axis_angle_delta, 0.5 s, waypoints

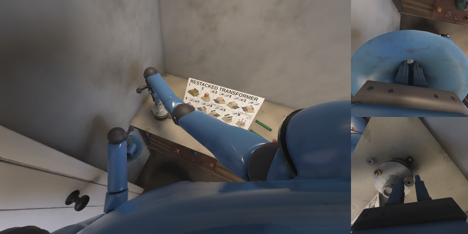R 683 -67 103, 0 0 -100, 97 24 0, 29. L 400 146 53, 0 0 -100, -65 -76 0, 13. Base. Head -17 57. Camera 97 -21 798, 52 -16 -84, -30 -96 0

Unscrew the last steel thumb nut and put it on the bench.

right position: -0.1 0.0 -0.1; rotation: 0.00 0.00 -1.00 66.9
left position: 0.0 0.0 0.0; gripper: 1.8
base: 0.0 0.0 0.0
